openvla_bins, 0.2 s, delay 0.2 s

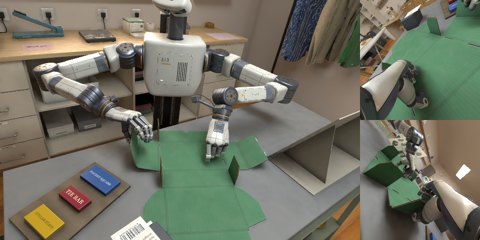R -133 69 795, 38 92 10, 88 -32 -35, 51, tips 15 14 125, 21 79 125, 4 79 125, -12 80 122, -28 81 109. L 99 128 860, -17 82 54, 14 -52 84, 28, tips 16 -17 106, 16 -76 108, 6 -44 74, -10 -40 66, -22 -39 59. Base. Camera 562, 10 -84 -54

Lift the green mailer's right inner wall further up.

143 118 123 130 125 134 121 129 128 127 128 128 128 128 128 128 128 128 128 128 128 128 128 128 128 128 128 128 81 128 128 128 128 128 128 128 128 128 128 128 128 128 128 128 128 128 128
